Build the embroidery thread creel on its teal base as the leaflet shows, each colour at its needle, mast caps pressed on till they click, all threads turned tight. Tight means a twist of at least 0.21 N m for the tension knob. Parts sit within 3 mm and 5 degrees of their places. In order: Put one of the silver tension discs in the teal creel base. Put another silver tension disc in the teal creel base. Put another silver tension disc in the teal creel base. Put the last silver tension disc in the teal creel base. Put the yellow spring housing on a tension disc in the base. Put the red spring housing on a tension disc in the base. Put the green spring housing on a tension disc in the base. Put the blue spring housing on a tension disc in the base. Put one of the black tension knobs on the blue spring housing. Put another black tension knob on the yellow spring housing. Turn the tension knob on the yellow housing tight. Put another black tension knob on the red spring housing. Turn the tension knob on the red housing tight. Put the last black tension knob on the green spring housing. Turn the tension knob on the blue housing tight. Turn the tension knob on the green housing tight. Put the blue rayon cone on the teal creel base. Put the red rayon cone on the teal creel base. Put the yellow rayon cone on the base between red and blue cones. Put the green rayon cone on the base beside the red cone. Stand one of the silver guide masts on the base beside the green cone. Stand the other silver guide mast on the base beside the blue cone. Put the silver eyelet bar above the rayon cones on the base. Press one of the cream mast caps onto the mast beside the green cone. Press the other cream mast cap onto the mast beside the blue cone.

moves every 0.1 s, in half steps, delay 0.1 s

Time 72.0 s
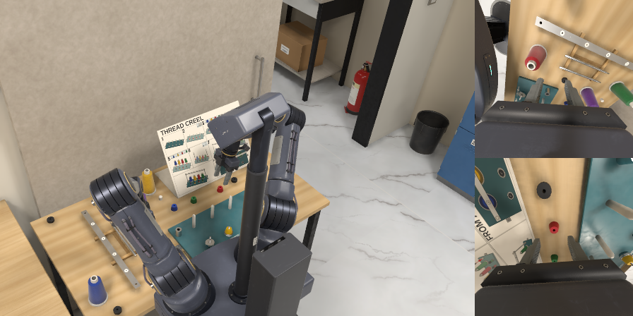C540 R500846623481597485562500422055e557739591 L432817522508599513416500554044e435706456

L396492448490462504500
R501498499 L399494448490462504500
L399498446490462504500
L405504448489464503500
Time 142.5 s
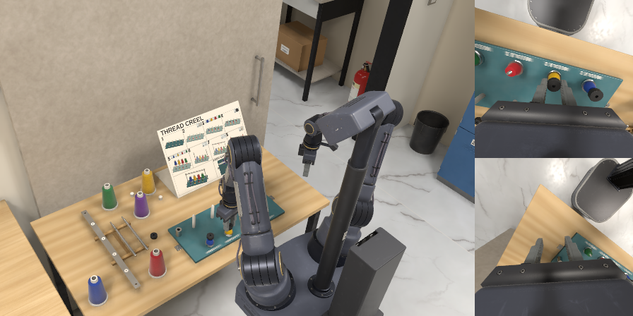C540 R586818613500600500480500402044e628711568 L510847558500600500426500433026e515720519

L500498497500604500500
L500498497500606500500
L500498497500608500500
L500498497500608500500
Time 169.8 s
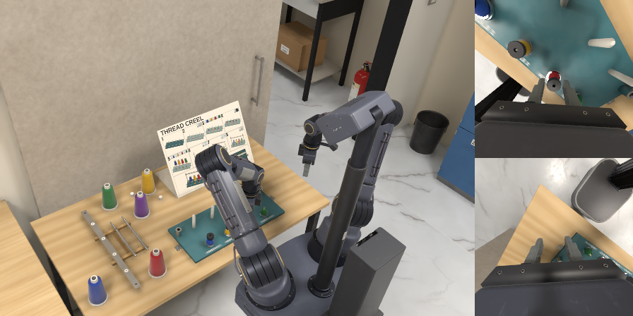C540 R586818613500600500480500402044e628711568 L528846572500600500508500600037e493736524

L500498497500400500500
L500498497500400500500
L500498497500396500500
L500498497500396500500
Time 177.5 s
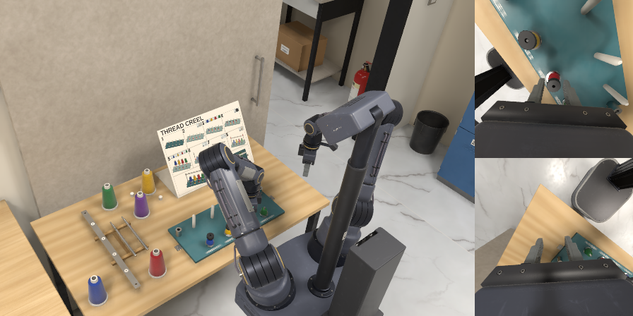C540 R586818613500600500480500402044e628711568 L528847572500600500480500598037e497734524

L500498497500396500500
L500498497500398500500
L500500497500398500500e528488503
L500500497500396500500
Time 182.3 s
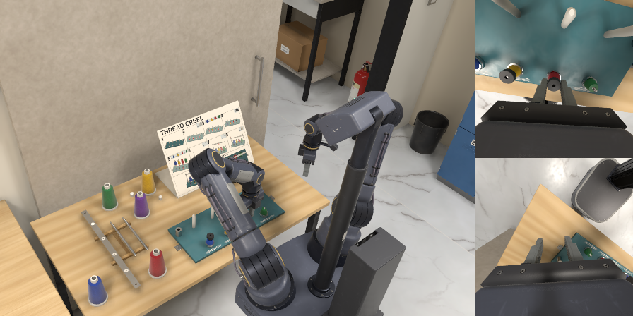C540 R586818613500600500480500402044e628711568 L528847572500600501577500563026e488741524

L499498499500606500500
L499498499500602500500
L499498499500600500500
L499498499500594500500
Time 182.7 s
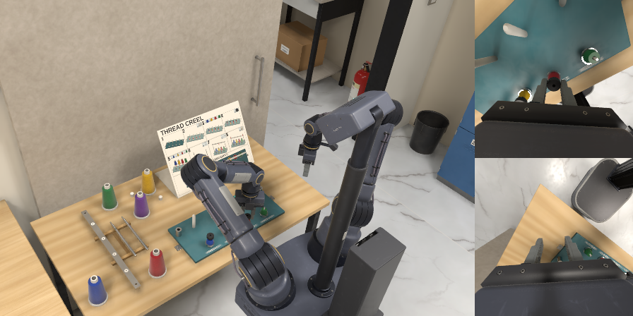C540 R586818613500600500480500402044e628711568 L528847572500600500600500491026e483746523

L499498499500560500500
hold
hold
hold
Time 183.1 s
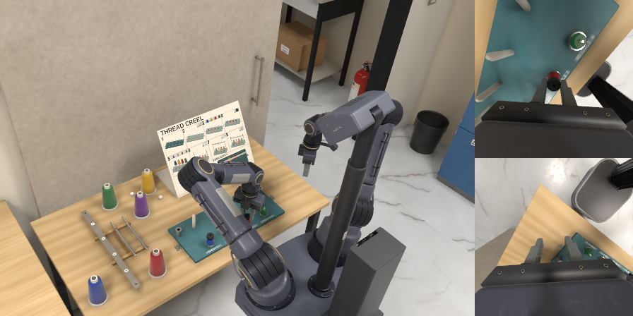C540 R586818613500600500480500402044e628711568 L528847572501600500590499456026e480749523

L500498500501500501511
hold
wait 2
L501500496
hold
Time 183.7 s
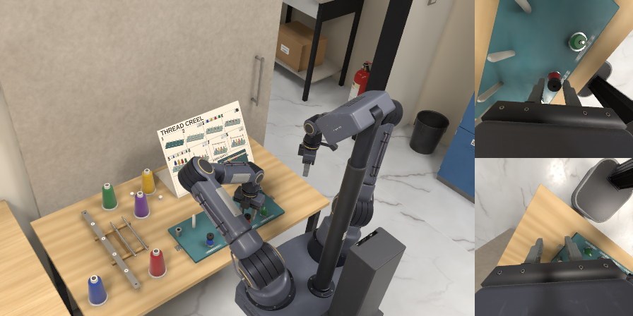C540 R586818613500600500480500402044e628711568 L528847572500600501590500456037e480749523

L500500497500476500500
L500498497500436500500e507492501
L500498497500408500500
L500498497500398500500
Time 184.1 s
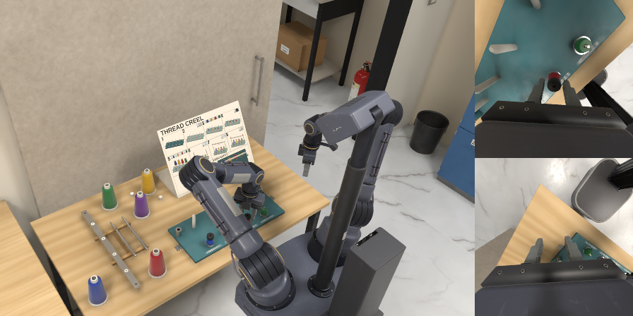C540 R586818613500600500480500402044e628711568 L528847572500600501597500477037e481748523

L500498497500398500500
L500498497500396500500
L500498497500396500500
L500498497500396500500
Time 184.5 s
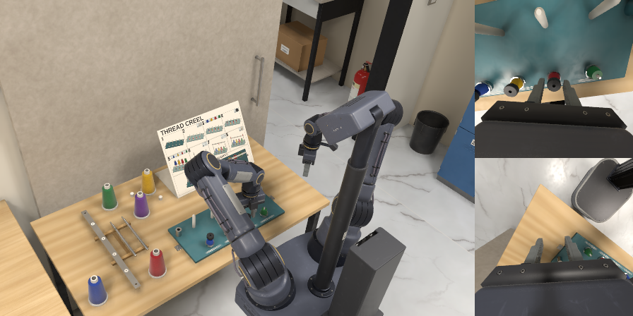C540 R586818613500600500480500402044e628711568 L528847572500600500587500549037e486743524

L500500497500398500500
L500498497500398500500
L499498499500396500500
L499498499500396500500e524484501
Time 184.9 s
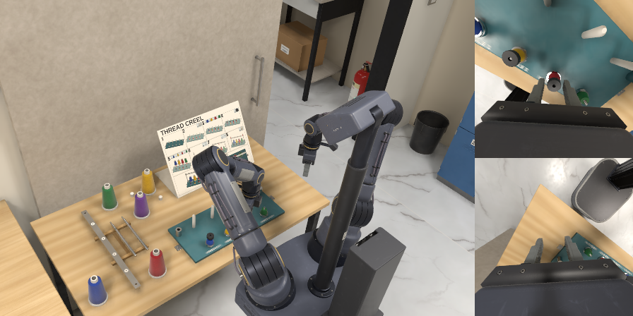C540 R586818613500600500480500402044e628711568 L528847572500600500528500596037e492738524

L500498497500396500500
L500498497500396500500
L500500497500400500500
L500500497500400500500
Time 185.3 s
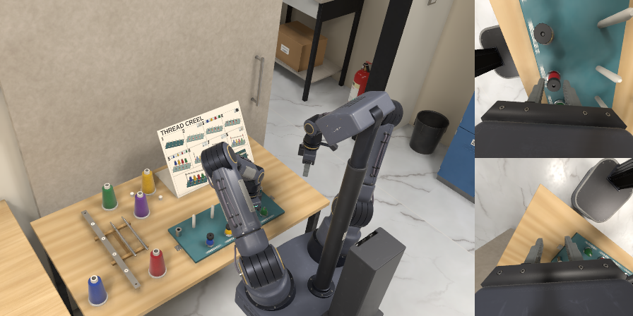C540 R586818613500600500480500402044e628711568 L528847572500600500453500588037e498734524

L500498497500398500500
L500498497500396500500
L500498497500396500500
L500498497500396500500
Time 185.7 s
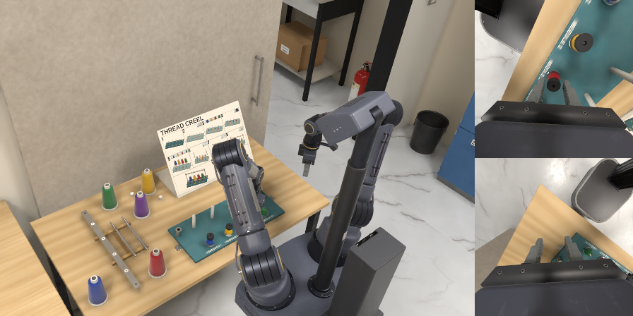C540 R586818613500600500480500402044e628711568 L528847572500600500405500532037e506730525

L500498497500396500500
L500500497500398500500
L500500497500396500500
L500498497500396500500
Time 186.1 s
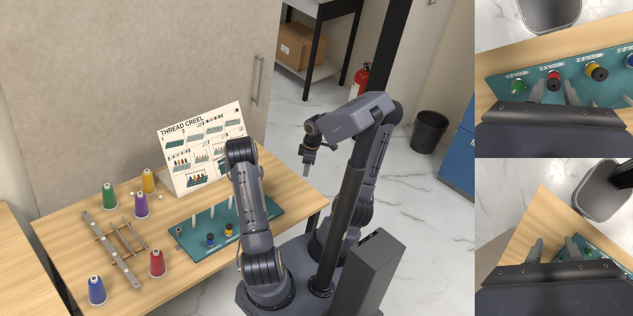C540 R586818613500600500480500402044e628711568 L528847572500600500410500457037e515727525

L500498497500398500500
L500500497500398500500e538496504
L500500497500396500500
L499498499500398500500
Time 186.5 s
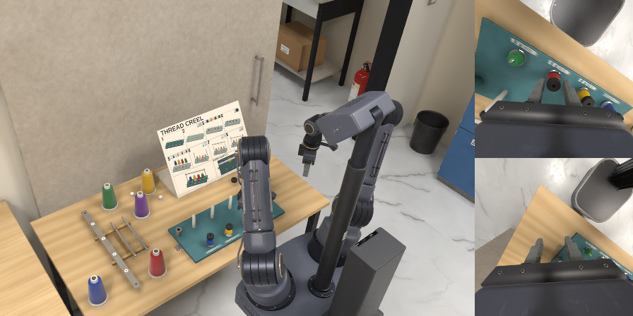C540 R586818613500600500480500402044e628711568 L528847572501600500465500406037e524725526

L499498499500422500500
L500498497500462500500
hold
hold
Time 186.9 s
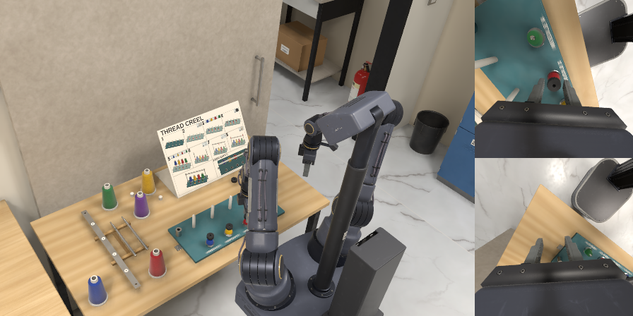C540 R586818613500600500480500402044e628711568 L528847572501600500520500402037e530725526

L500498497501500501475
hold
hold
hold
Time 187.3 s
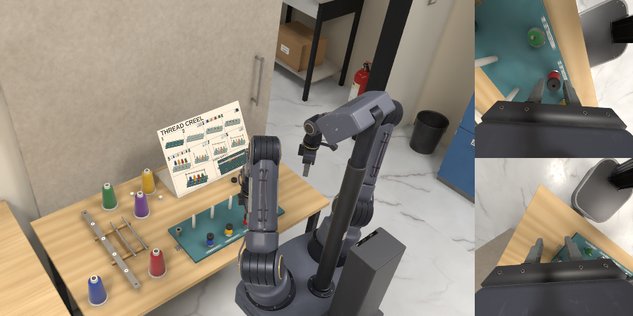C540 R586818613500600500480500402044e628711568 L528847572500600500520500402037e531724526

hold
hold
L500500497500524500500
L500500497500564500500
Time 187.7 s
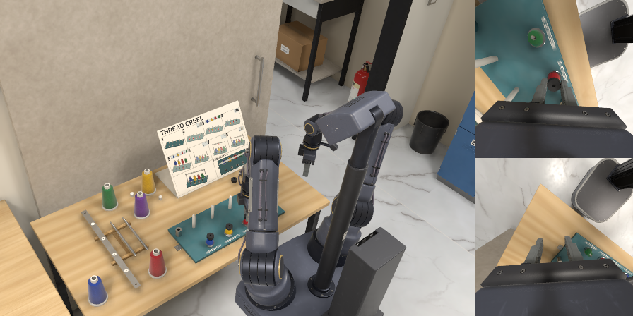C540 R586818613500600500480500402044e628711568 L528847572500600500520500402027e531724526

L500500497500594500500
L500500497499604499500
L500500497500602500500
L500500497500602500500e449510500
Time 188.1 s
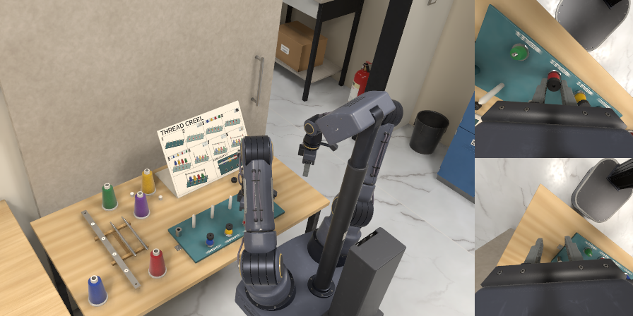C540 R586818613500600500480500402044e628711568 L528847572500600500461500408027e524725526

L500500497499602501500
L500500497499604501500
L500500497500602500500
L500500497500602500500
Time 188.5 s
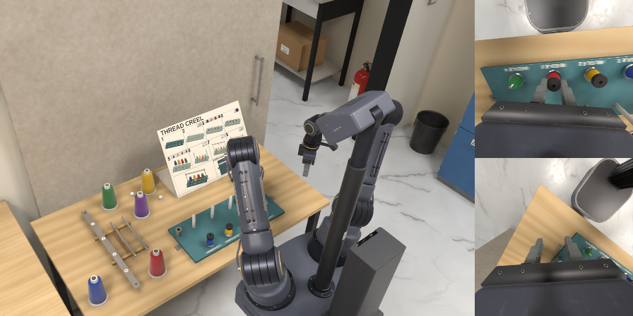C540 R586818613500600500480500402044e628711568 L528847572500600500408500461027e514727525

L500500497500602500500
L500500497500602500500
L500500497500604500500
L500500497500604500500
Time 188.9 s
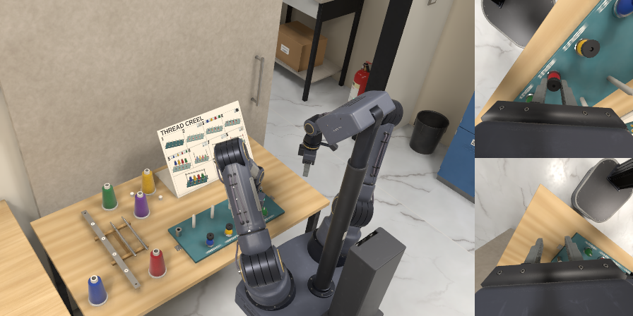C540 R586818613500600500480500402044e628711568 L528847572500600500406500534027e505730525

L500500497500604500500
L500500497500604500500
L500500497500600500500
L500500497500602500500
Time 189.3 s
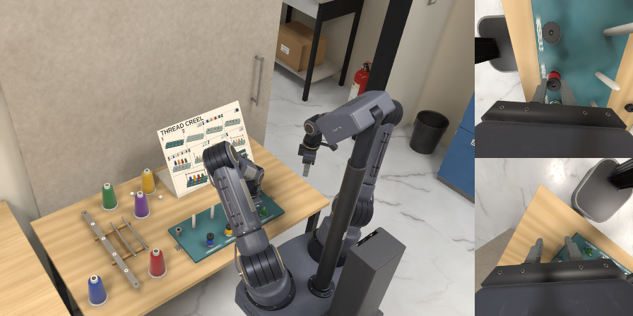C540 R586818613500600500480500402044e628711568 L528847572500600500457500590027e498734524

L500500497500604500500
L500500497500604500500
L500500497500602500500
L500500497500604500500
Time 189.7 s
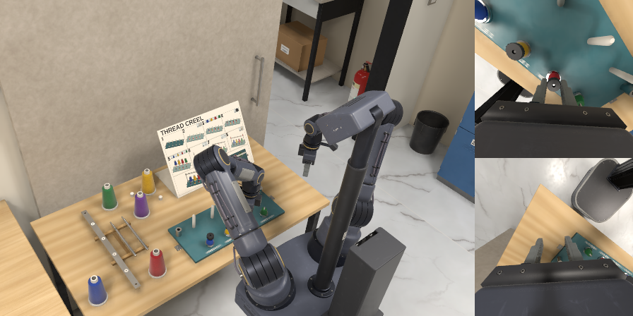C540 R586818613500600500480500402044e628711568 L528847572500600500531500595027e491738524

L500500497500602500500e470530499
L500500497500604500500
L500500497500602500500
L500500497500602500500
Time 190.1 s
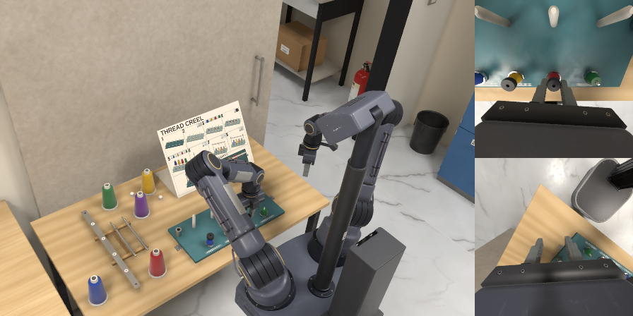C540 R586818613500600500480500402044e628711568 L528847572500600500588500547027e485744524

L500500497500602500500
L500500497500604500500
L500500497500580500500
L500500497500538500500
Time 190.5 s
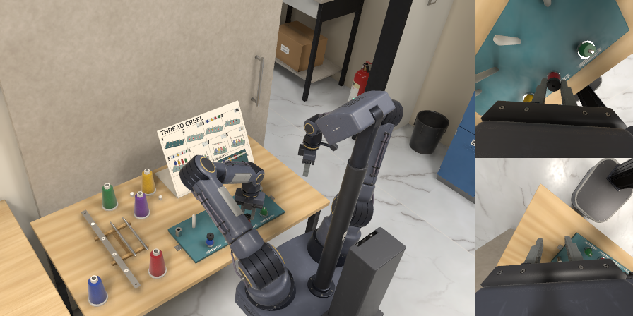C540 R586818613500600500480500402044e628711568 L528847572500600500596500472027e481748523

hold
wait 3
L500500497500500500510
hold
hold
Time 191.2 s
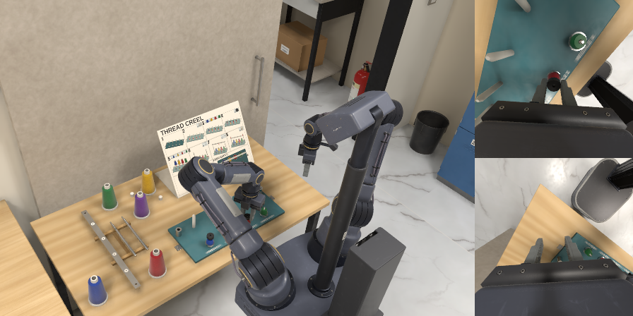C540 R586818613500600500480500402044e628711568 L528847572500600500590500456027e481749523

hold
hold
hold
L499498499500478500500e499500499
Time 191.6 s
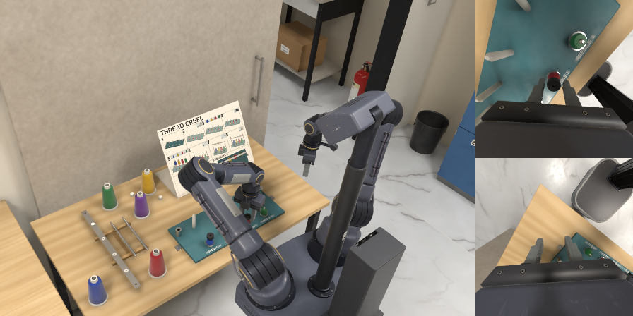C540 R586818613500600500480500402044e628711568 L528847572500600500590500456037e481749523

L499498499500436500500
L500498497500406500500
L501498499500398500500
L501498499500398500500e517480503
